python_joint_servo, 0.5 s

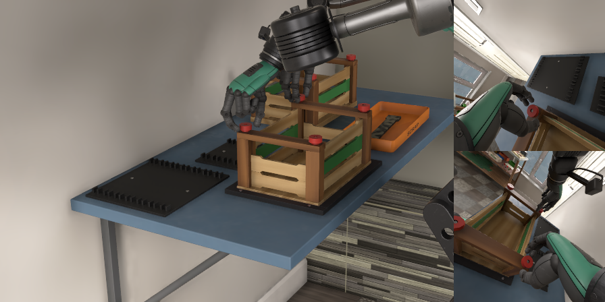R joints 74 41 -88 75 114 -58 -65, 518 -130 157, -1 1 -100, 7 100 1, 36, tips 15 21 124, 24 72 125, 7 72 125, -10 40 66, -21 39 60. L joints 71 27 -87 90 39 -100 117, 519 120 159, 1 -1 -100, -58 -81 1, 36, tips 15 -21 125, 24 -72 126, 7 -72 125, -10 -40 66, -21 -39 59. Torso joints 354. Base. Camera -284 1435 667, 51 -79 -35, -84 -54 -3
right.servo_j([1.298, 0.722, -1.531, 1.305, 1.992, -1.009, -1.132])
right.gripper.move(0.036)
right.move_thumb(0.015, 0.021, 0.124)
right.move_index(0.024, 0.072, 0.125)
right.move_middle(0.007, 0.072, 0.125)
right.move_ring(-0.010, 0.040, 0.066)
right.move_little(-0.021, 0.039, 0.060)
left.servo_j([1.245, 0.464, -1.527, 1.564, 0.681, -1.749, 2.047])
left.gripper.move(0.036)
left.move_thumb(0.015, -0.021, 0.125)
left.move_index(0.024, -0.072, 0.126)
left.move_middle(0.007, -0.072, 0.125)
left.move_ring(-0.010, -0.040, 0.066)
left.move_little(-0.021, -0.039, 0.059)
torso.move(0.354)
base.move(0.000, 0.000, 0.000)

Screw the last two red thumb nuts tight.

right.servo_j([1.340, 0.325, -1.514, 0.702, 2.023, -1.641, -2.021])
right.move_thumb(0.016, 0.022, 0.124)
right.move_index(0.023, 0.072, 0.125)
right.move_ring(-0.010, 0.040, 0.065)
right.move_little(-0.021, 0.039, 0.059)
left.servo_j([1.263, 0.183, -1.452, 1.050, 0.951, -2.020, 2.621])
left.move_ring(-0.010, -0.041, 0.065)
left.move_little(-0.022, -0.040, 0.059)
